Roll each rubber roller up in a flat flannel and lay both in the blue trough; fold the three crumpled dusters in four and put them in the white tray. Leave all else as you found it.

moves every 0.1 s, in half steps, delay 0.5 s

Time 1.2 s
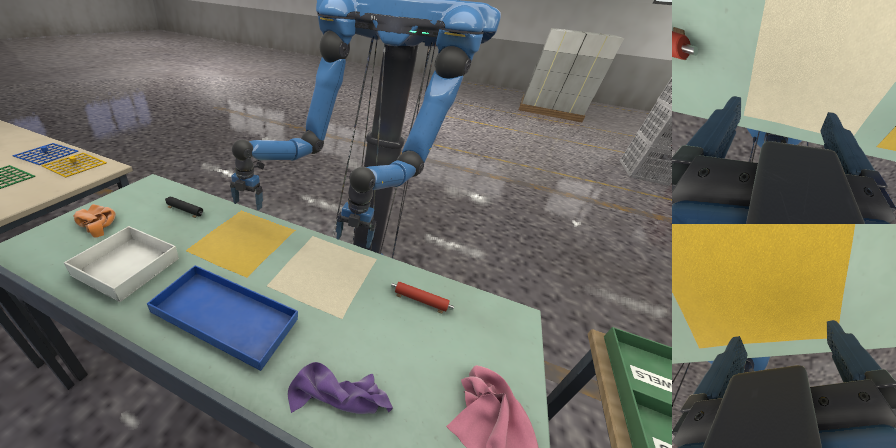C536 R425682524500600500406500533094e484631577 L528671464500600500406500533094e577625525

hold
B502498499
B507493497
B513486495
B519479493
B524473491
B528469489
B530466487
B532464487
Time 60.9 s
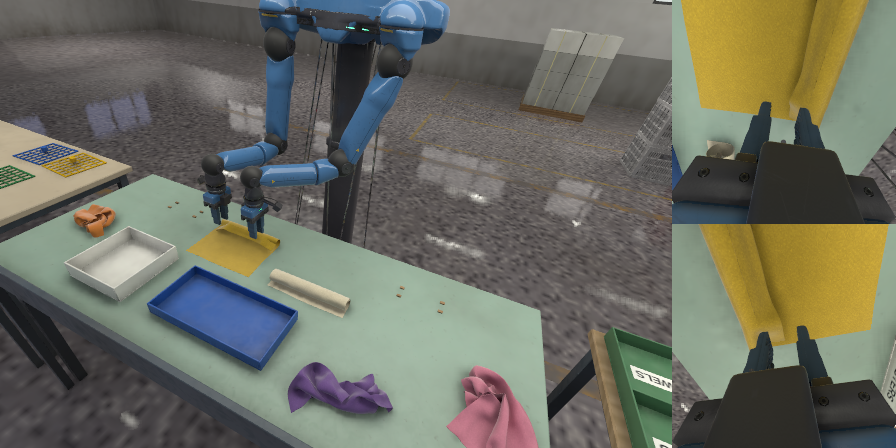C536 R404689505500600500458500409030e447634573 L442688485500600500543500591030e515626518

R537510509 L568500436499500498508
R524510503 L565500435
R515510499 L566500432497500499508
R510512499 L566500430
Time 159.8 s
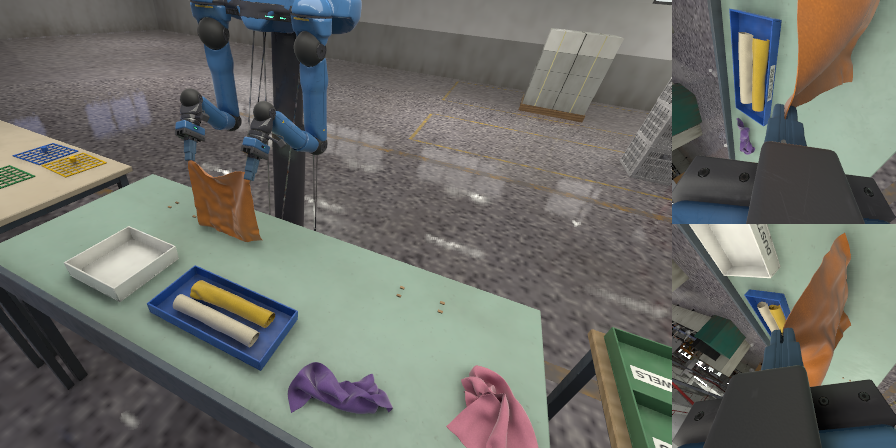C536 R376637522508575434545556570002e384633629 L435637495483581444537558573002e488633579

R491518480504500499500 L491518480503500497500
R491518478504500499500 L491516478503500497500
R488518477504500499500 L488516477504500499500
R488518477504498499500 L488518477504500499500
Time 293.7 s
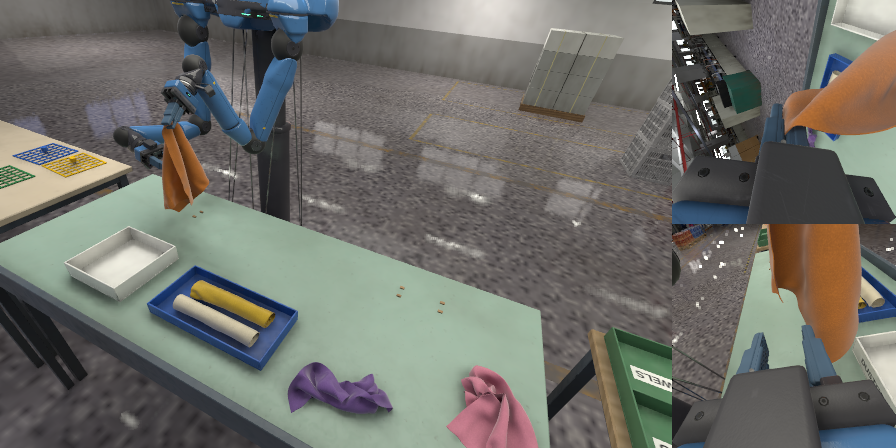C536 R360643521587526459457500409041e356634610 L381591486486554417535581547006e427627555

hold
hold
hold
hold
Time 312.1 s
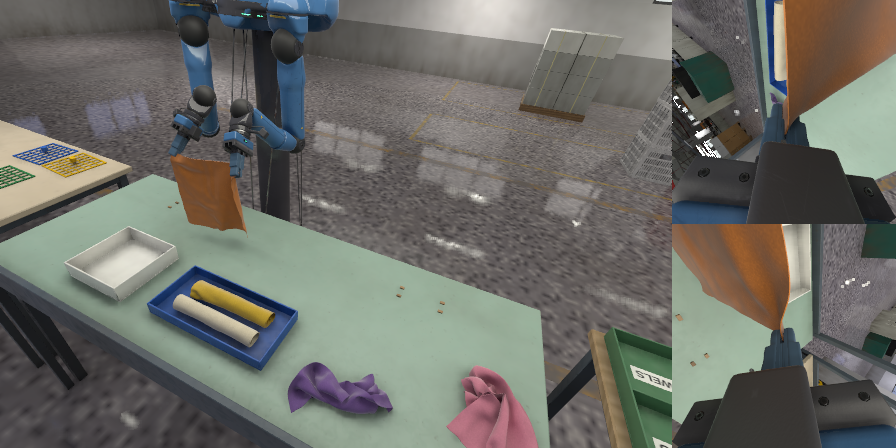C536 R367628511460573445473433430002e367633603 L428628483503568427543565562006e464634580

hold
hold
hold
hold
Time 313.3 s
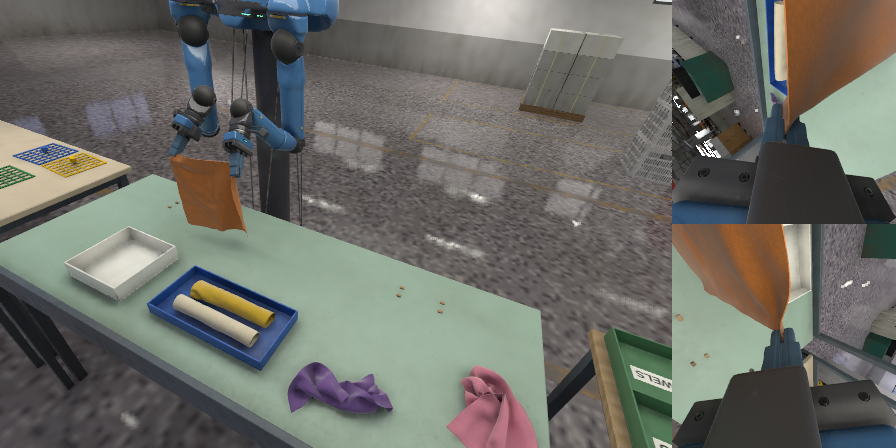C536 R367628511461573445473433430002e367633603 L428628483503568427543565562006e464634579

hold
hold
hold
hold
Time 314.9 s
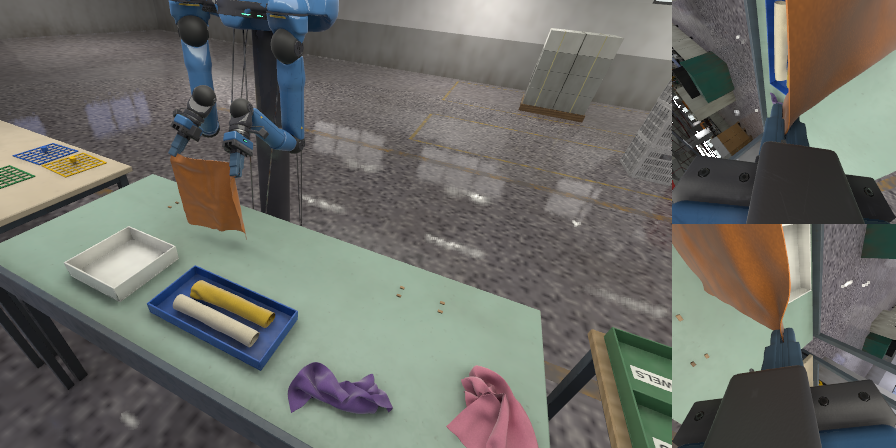C536 R367628511461573445473433430002e367633603 L428628483503568427543565562006e464634579

hold
hold
hold
hold
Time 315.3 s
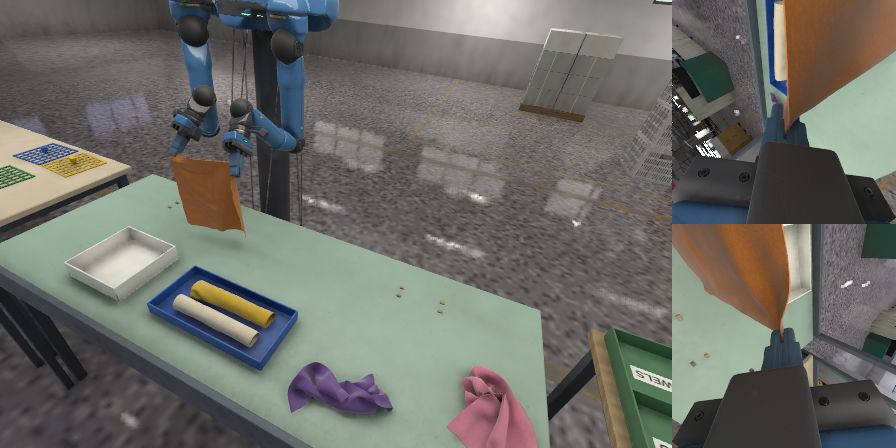C536 R367628511461573445473433430002e367633603 L428628483503568427543565562006e464634580

hold
hold
hold
hold
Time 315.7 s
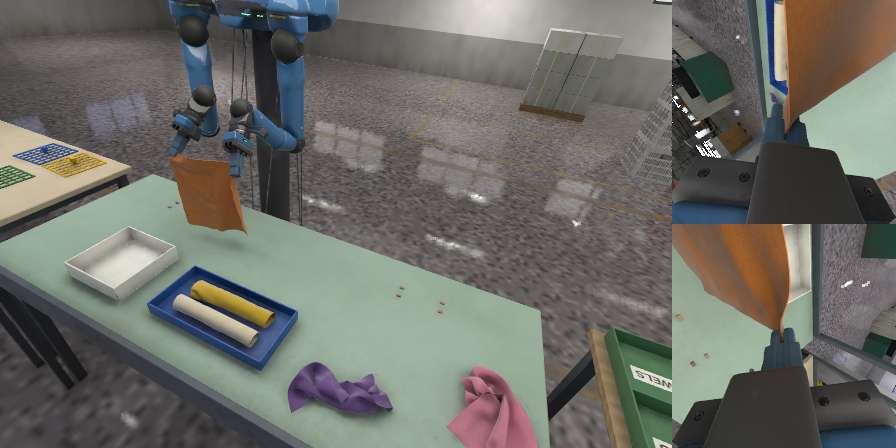C536 R367628511461573445473433430002e367633603 L428628483503568427543565562006e464634579

hold
hold
hold
hold
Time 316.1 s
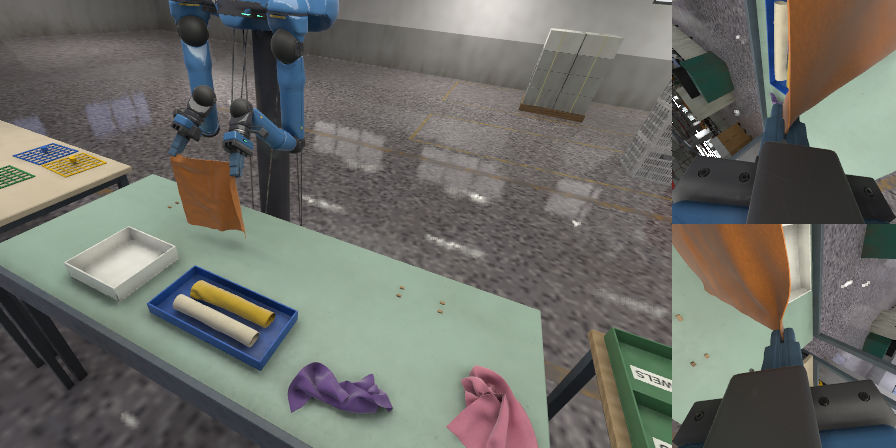C536 R367628511461573445473433430002e367633603 L428628483503568427543565562006e464634579

hold
hold
hold
hold
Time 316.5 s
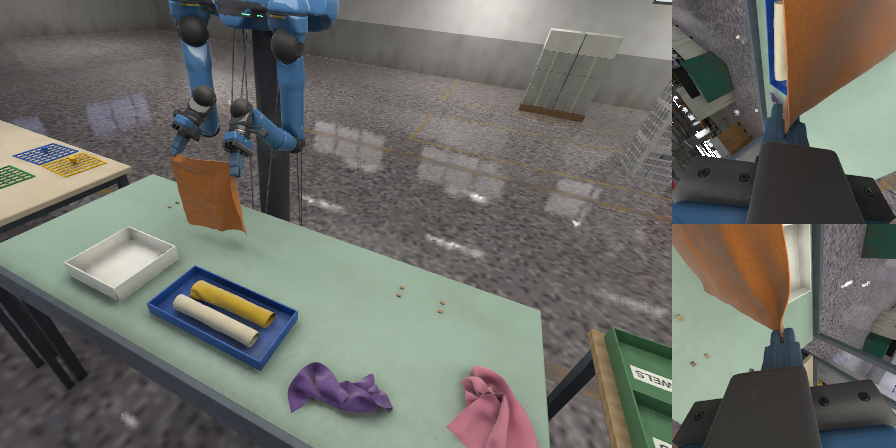C536 R367628511461573445473433430002e367633603 L428628483503568427543565562006e464634580

hold
hold
hold
R505504509499498496500 L505504509497494497500
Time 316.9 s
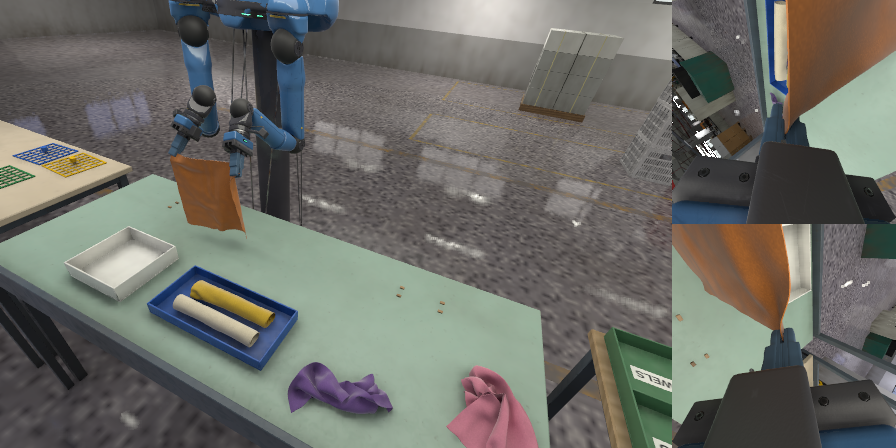C536 R367628511461573445473433430002e367633603 L428628483503568427543565562006e464634579

R508510518497496490500 L511510520494490494500
R511514528496494487500 L513514527493488492500
R512514532495494485500 L514514531491486492500
R512516530495494485500 L514516529491486492500
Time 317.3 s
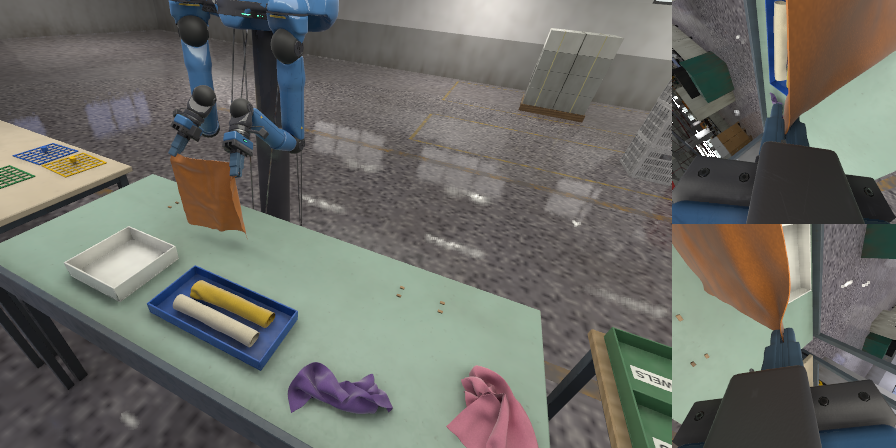C536 R367628511461573445473433430002e367633603 L428628483503568427543565562006e464634579

R511518528496494487500 L512516525493486492500
R509518520498496488500 L511518520494488494500
R506518513499498492500 L508518512496492495500
R501518502501498496500 L503518501501496497500
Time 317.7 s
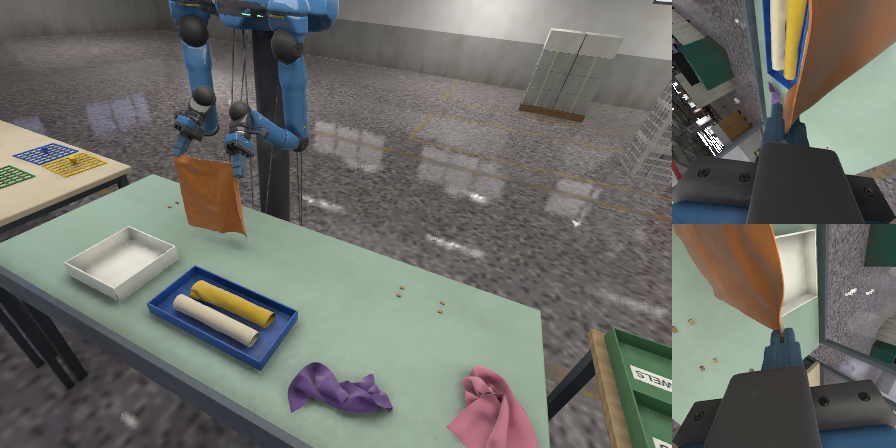C536 R369630516468575442470434431002e365634608 L431630487512564424542566563006e468633583

R498518492503500497500 L496518493504498499500
R491518486504500499500 L493518485504498499500
R489516480504500499500 L491518480506498498500
R491516478503500497500 L489518478506500498500
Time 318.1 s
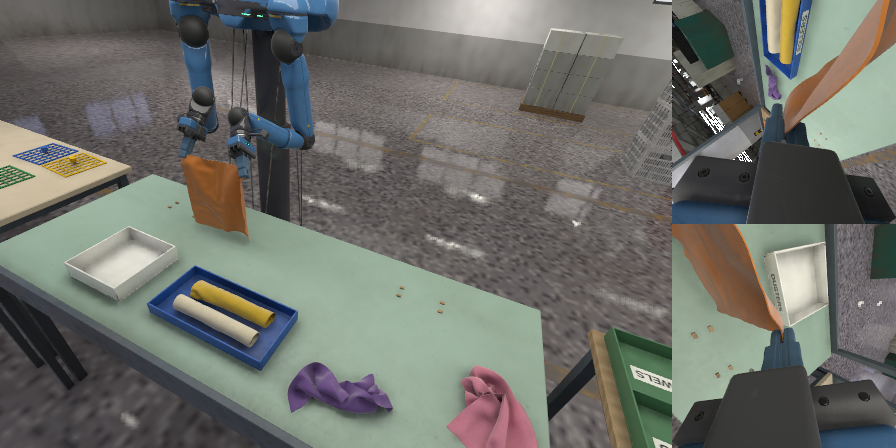C536 R371633521477576439467435432002e361634618 L433633492522559423539567563006e474632586

R491516478506500498500 L489516478504500499500
R489516478506500498500 L491516478504498499500
R488516477 L488516477504498499500
R488516475504500499500 L488516475504500499500
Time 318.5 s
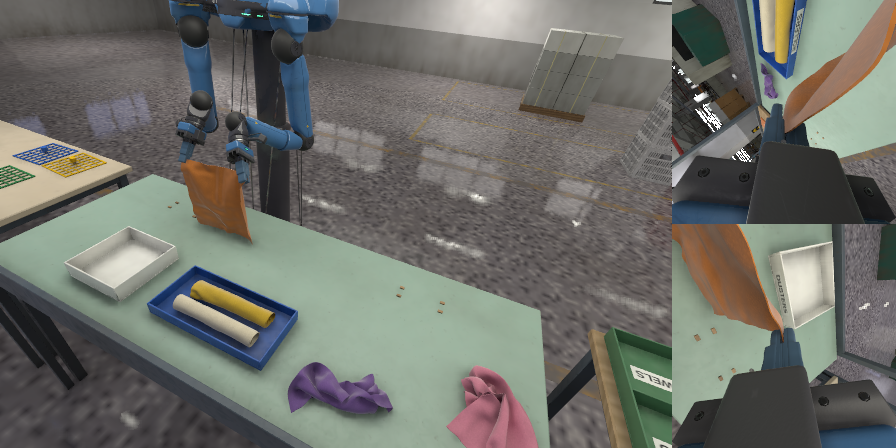C536 R370638519479578441465438430002e361634619 L432638490525560424539565565006e473632585

R487516473504500499500 L487514473504500499500
R489516472503500497500 L487516473504498499500
R488516475504500499500 L488518475504498499500
R488516475504500499500 L488516475504500499500
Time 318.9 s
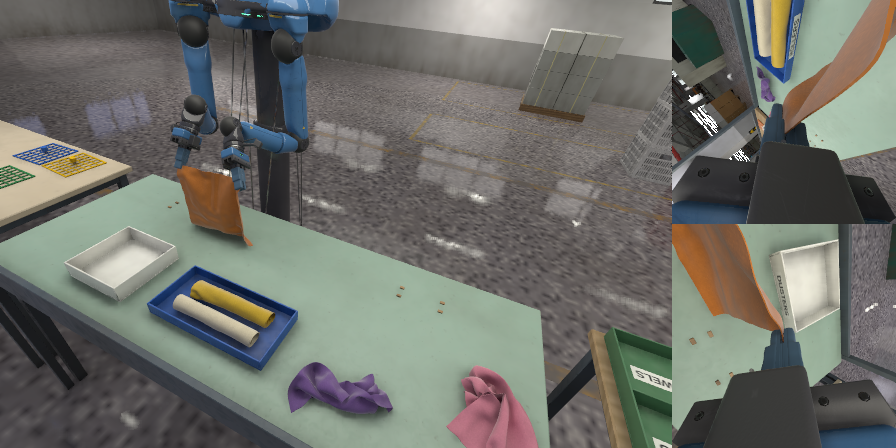C536 R368642514481580444464441428002e362634615 L430642485527563427539562568006e468633581

R487518473 L487518473
R486518471502500499500 L486520471502500499500
R486520471 L484520471502498499500
R486520469501500497500 L484520471504498499500
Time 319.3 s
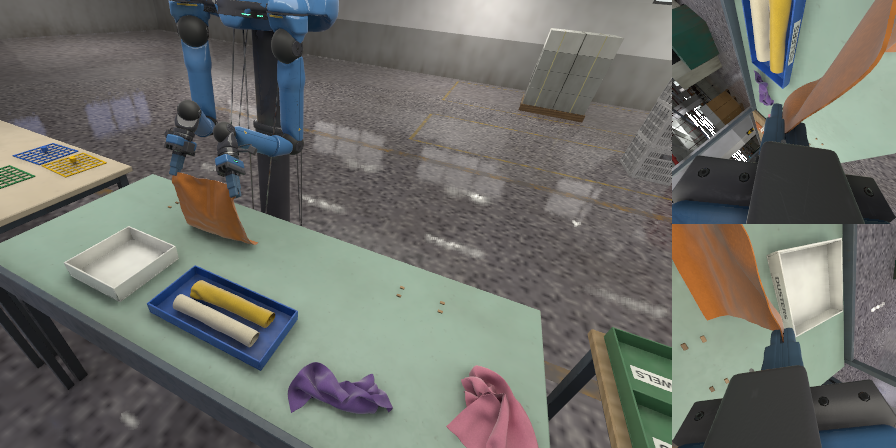C536 R365646508482582446463444426002e363634610 L427646479528565429539560570006e463634577

R486520469503500497500 L486522469
R486522469 L486522469502500499500
R486522469502500499500 L486520469502500499500
R486522471 L486520471
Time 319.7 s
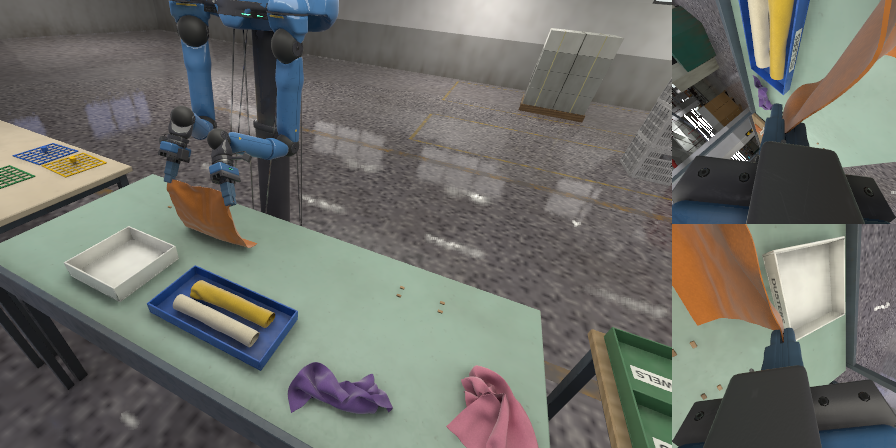C536 R363649502483584448463445425002e363633605 L425650474529566430539558571006e458634572

R486520471502500499500 L487520473502500499500
R488518475 L487518473
R488516475502500499500 L488518475502500499500
R488516477 L488516477502500499500
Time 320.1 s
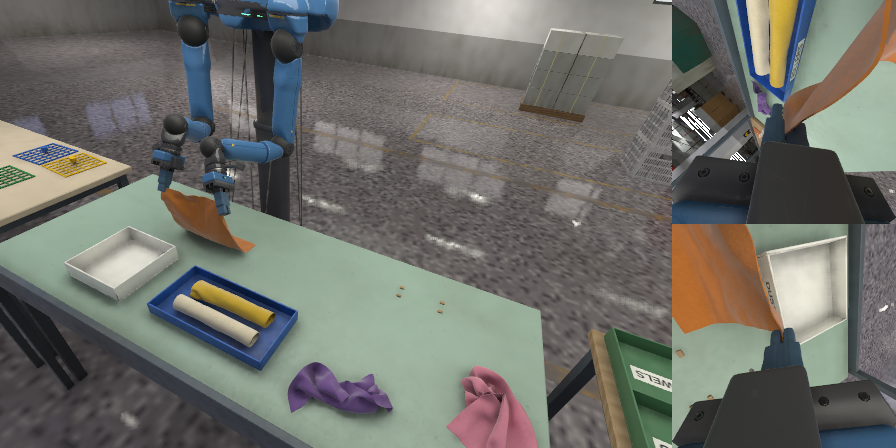C536 R359655495484585450462448424002e363632600 L421655466530567432539556573006e454634566

R491514480 L489516480
R493512484502498499500 L491512484
R494508487 L494508487502500499500
R496504493 L498504492
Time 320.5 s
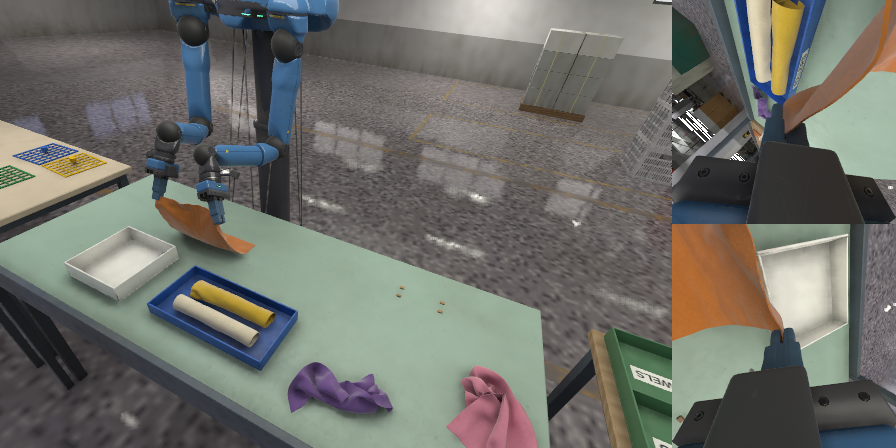C536 R356659489484586451462449423002e362631595 L418659460531568433539555574006e450633561

L499502498
hold
hold
hold
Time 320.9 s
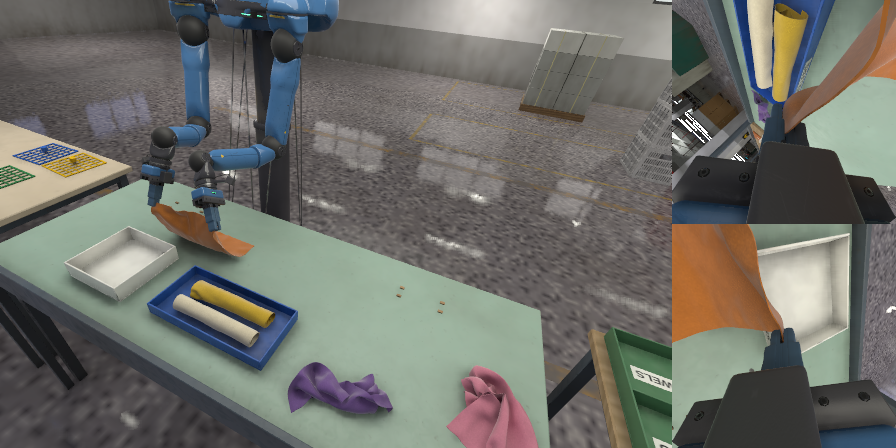C536 R354663484485586452462450422002e362630590 L416663456531568434539555574006e447632557

hold
hold
hold
hold
hold
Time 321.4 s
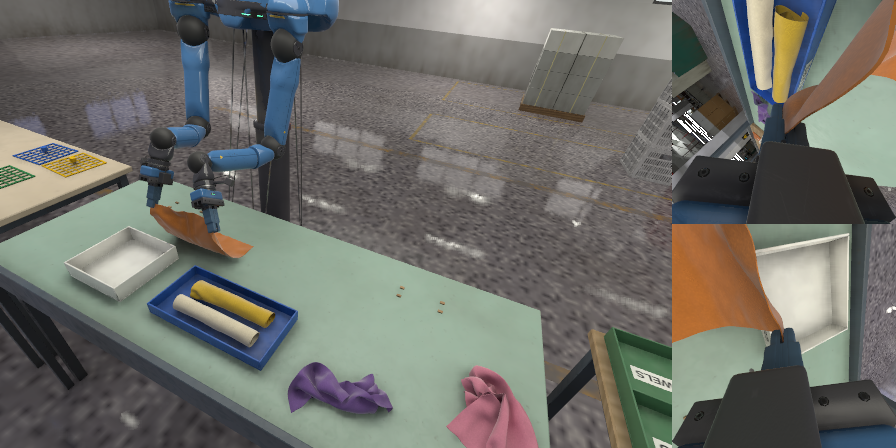C536 R354663483485586452462450422002e362630589 L415663454531569434539554575006e446632556

hold
hold
hold
hold
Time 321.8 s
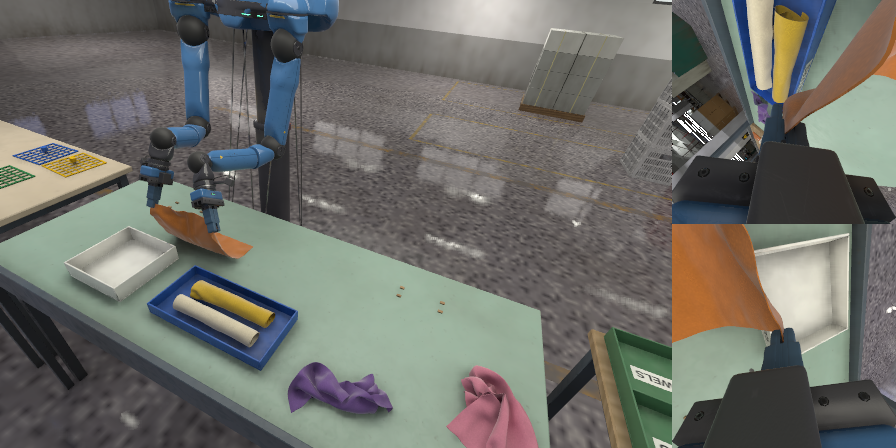C536 R354663483485586452462450422002e362630590 L415663454531569434539554575006e446632556

hold
hold
hold
hold
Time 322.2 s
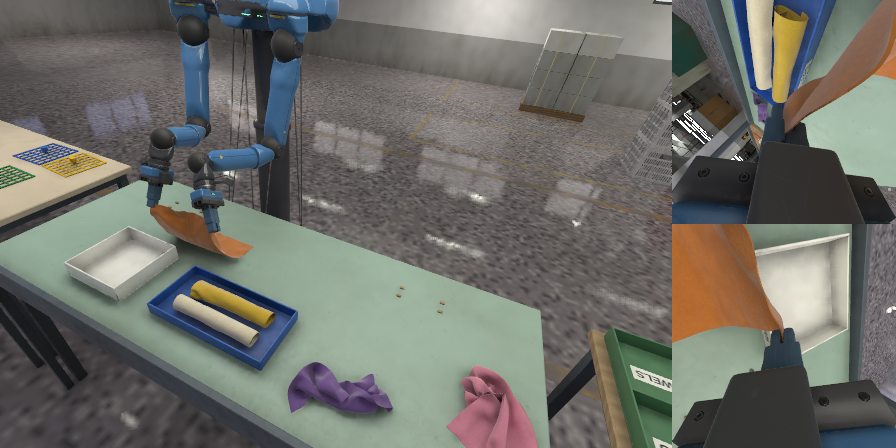C536 R354663483485586452462450422002e362630590 L415663454531569434539554575006e446632556

hold
hold
hold
hold
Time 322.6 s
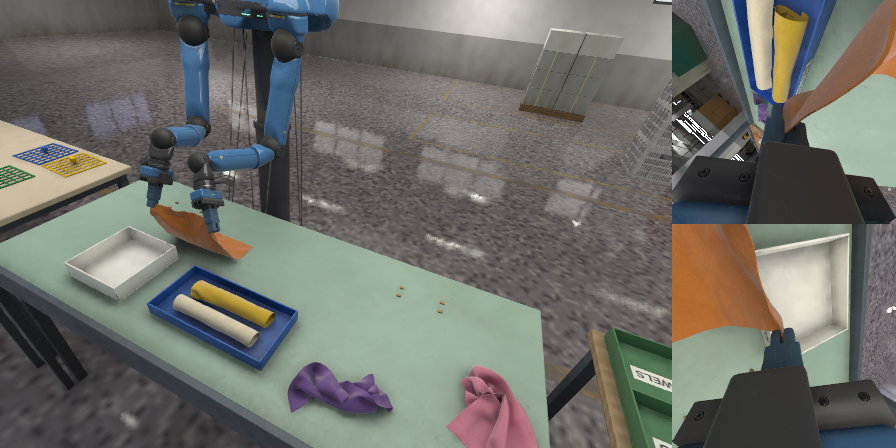C536 R354663483485586452462450422002e362630590 L415663454531569434539554575006e446632556

hold
hold
hold
hold
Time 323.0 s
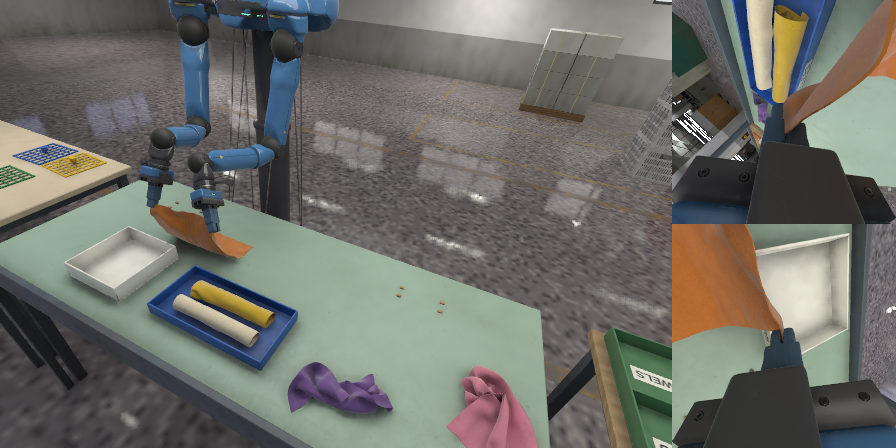C536 R354663483485586452462450422002e362630590 L415663454531569434539554575006e446632556

hold
hold
hold
hold
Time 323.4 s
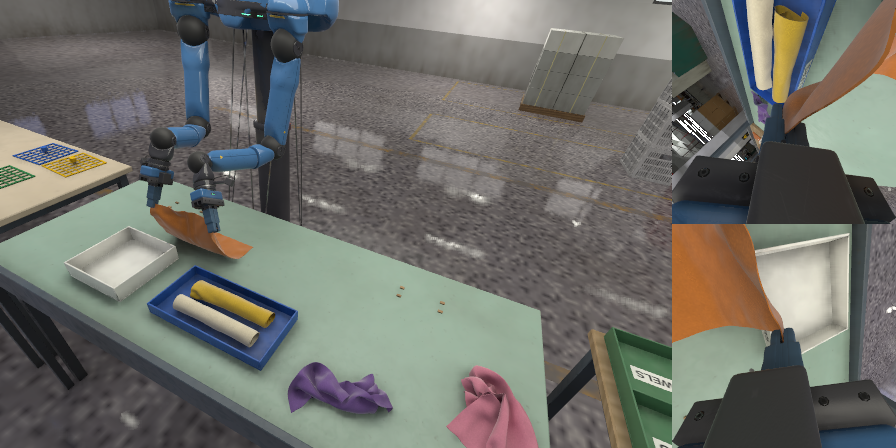C536 R354663483485586452462450422002e362630590 L415663454531569434539554575006e446632556

hold
hold
hold
hold
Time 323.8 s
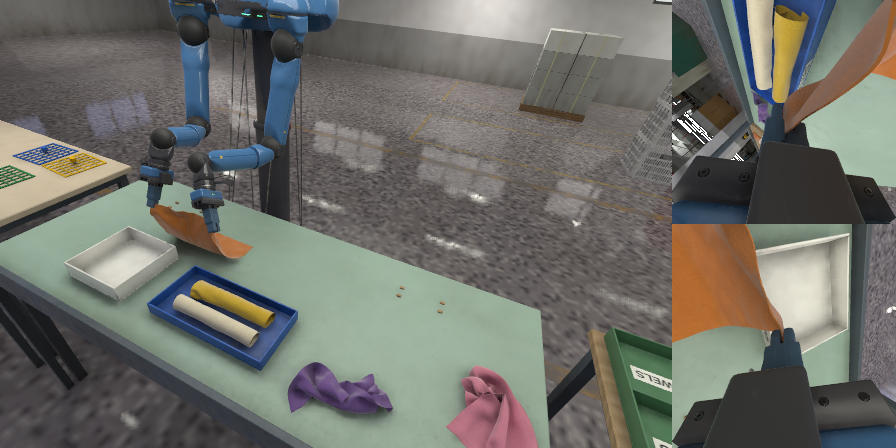C536 R354663483485586452462450422002e362630590 L415663454531569434539554575006e446632556

hold
hold
hold
hold
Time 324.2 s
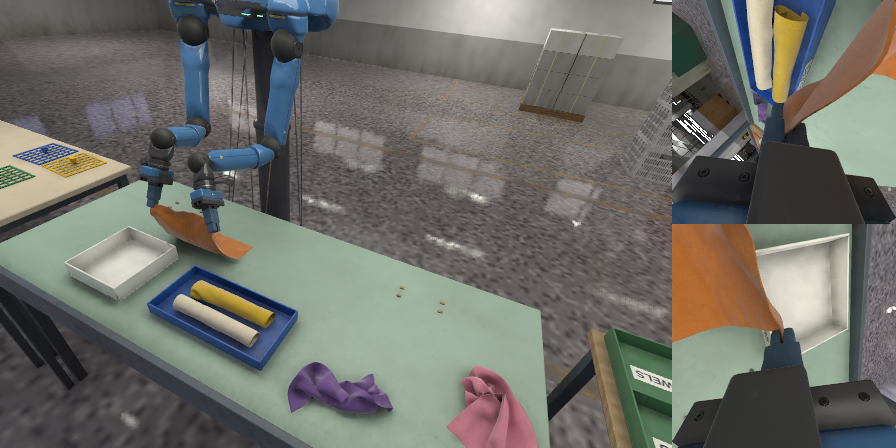C536 R354663483485586452462450422002e362630590 L415663454531569434539554575006e446632556

hold
hold
hold
hold
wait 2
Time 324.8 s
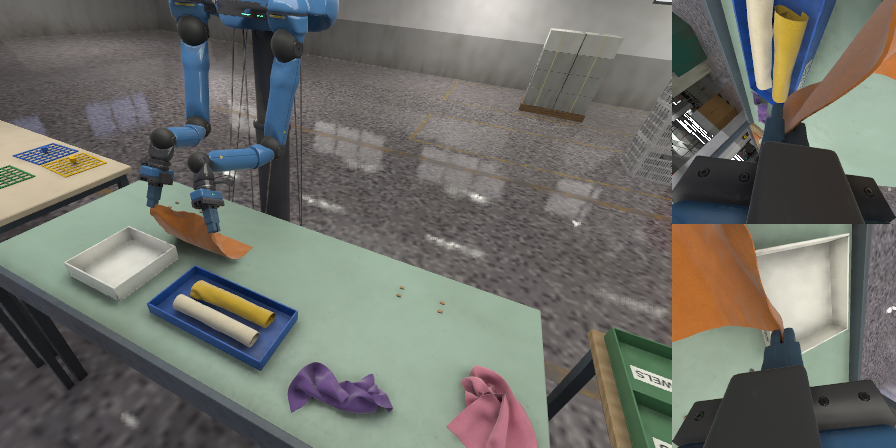C536 R354663483485586452462450422002e362630590 L415663454531569434539554575006e446632556

hold
hold
hold
hold
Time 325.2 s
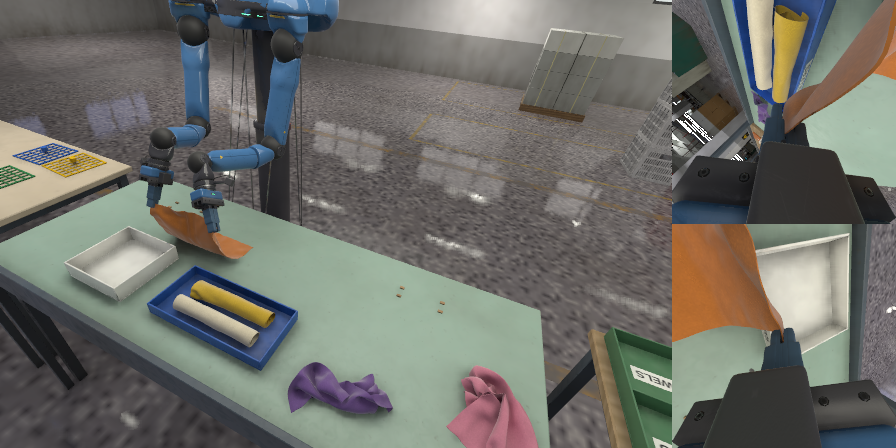C536 R354663483485586452462450422002e362630590 L415663454531569434539554575006e446632556

hold
hold
hold
hold
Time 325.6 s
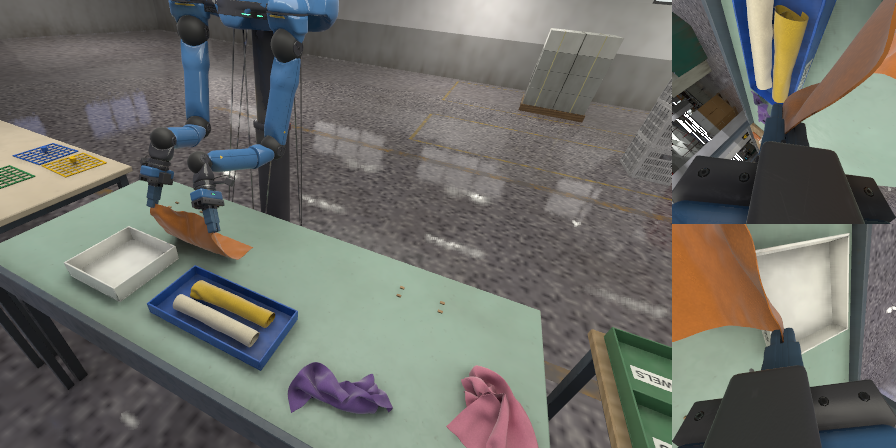C536 R354663483485586452462450422002e362630590 L415663454531569434539554575006e446632556

hold
hold
hold
hold
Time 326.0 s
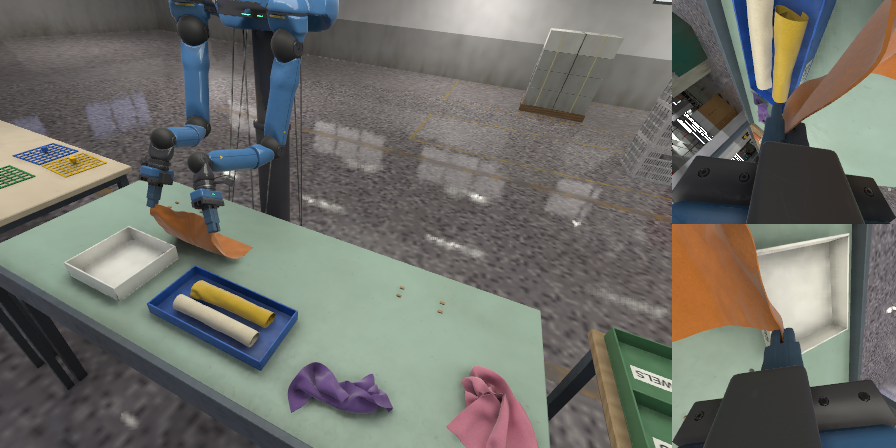C536 R354663483485586452462450422002e362630590 L415663454531569434539554575006e446632556

hold
hold
hold
R501510502 L501510502497496503500
